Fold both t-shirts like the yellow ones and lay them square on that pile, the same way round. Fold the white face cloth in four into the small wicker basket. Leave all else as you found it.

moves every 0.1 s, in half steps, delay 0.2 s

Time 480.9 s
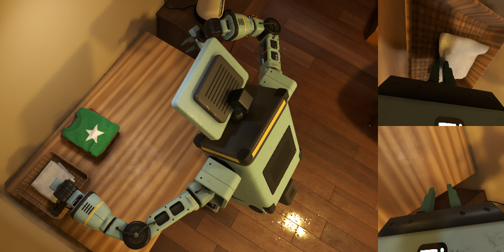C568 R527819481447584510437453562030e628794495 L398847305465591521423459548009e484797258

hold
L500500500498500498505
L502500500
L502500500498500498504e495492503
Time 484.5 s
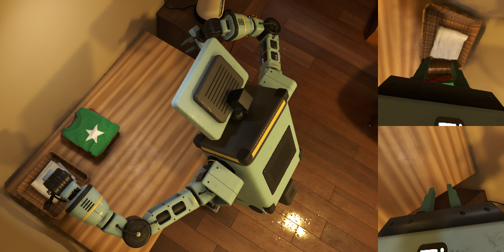C568 R527819481447584510437453562030e628795495 L406811305474595516419469551051e483786261

L504496503
hold
L500500500
hold
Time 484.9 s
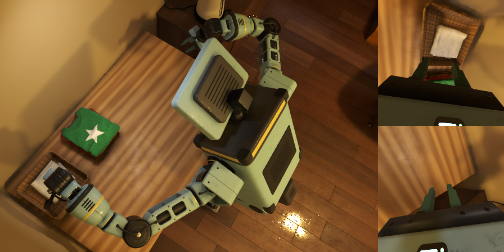C568 R527819481447584510437453562030e628795495 L407809305474595516419469551055e483785261

R500500500500500500509 L500500500500500500506
L504500503
R500500500500500500514 L507498505500500500514
L512498510
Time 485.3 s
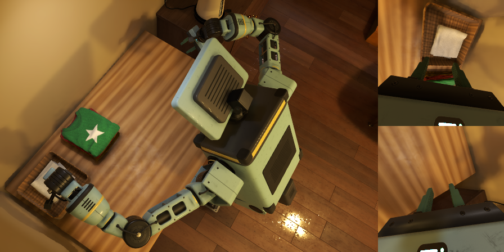C568 R527819481447584510437453562039e628795495 L407809305474595516419469551061e483785261

R500500500500500500517 L518496514500500500512
L521496516
R500500500500500500521 L523494519500500500512
L524494521
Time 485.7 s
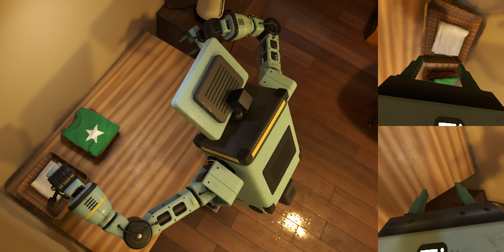C568 R527819481447584510437453562070e628795495 L410809307474595516419469551083e483785260

R500500500500500500518 L524494521500500500509
L523496519
R500500500500500500509 L521496516500500500506
L518498514
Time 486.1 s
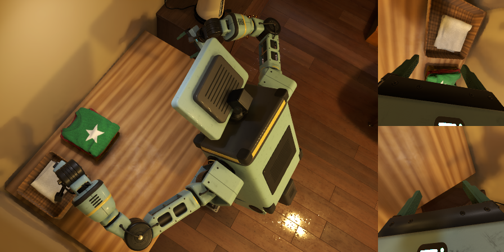C568 R527819481447584510437453562102e628795495 L416807312474595516419469551104e484786259

L514498511
L509498508
hold
L502500500
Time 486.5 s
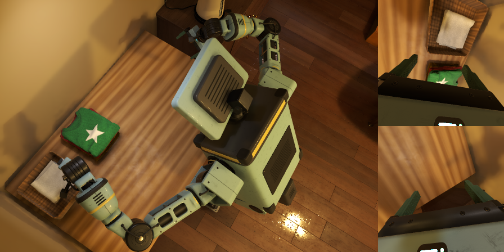C568 R527819481447584510437453562110e628795495 L419807314474595516419469551110e485786258

hold
L500500500
B495500500
B485500500
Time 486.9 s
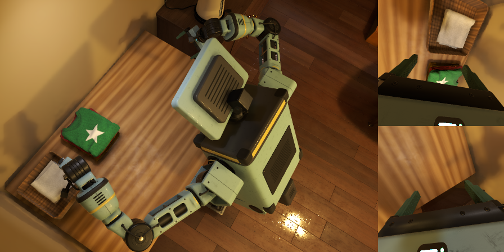C568 R527819481447584510437453562110e628795495 L420807315474595516419469551110e485786258

B471500500
B457500500
B447500500
B442500500
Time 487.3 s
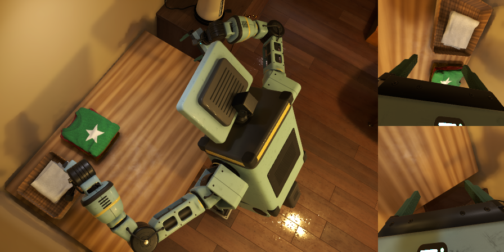C568 R534820476447584509437453562110e633795492 L426807310474595516419470551110e490786255

B440500500
B443500500
B449500500
B459500500
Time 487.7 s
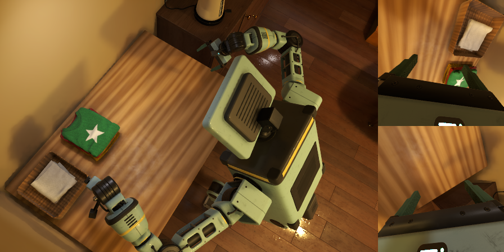C568 R555819462447584510437453562110e654795479 L448807296474595516419469551110e510786241

B473500500
B487500500
hold
hold
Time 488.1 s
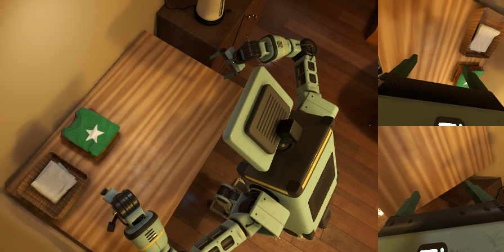C568 R569819453446584510437453562110e669795468 L462806287473595516420469551110e526786231

hold
hold
hold
hold
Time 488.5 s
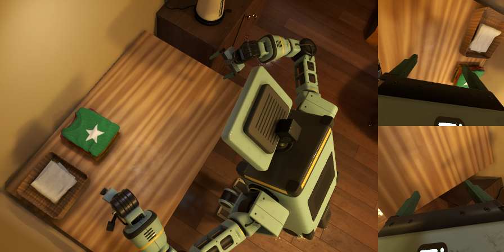C568 R568819454447584510437453562110e669795468 L461807288474595516419469551110e526786231

hold
hold
hold
hold
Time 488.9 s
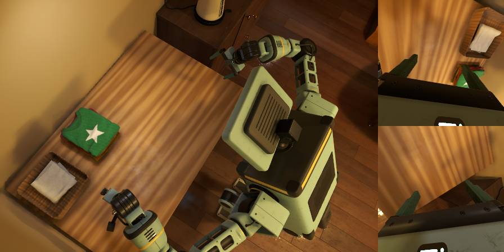C568 R568819454447584510437453562110e669795468 L461807288474595516419469551110e526786231

hold
hold
hold
hold
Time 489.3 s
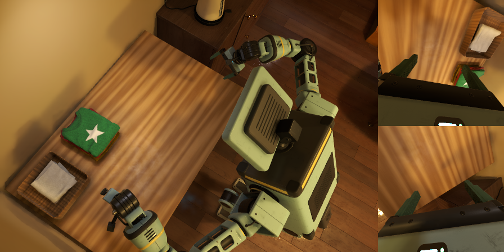C568 R569819454447584510437453562110e669795468 L461807287474595516419469551110e526786231

done
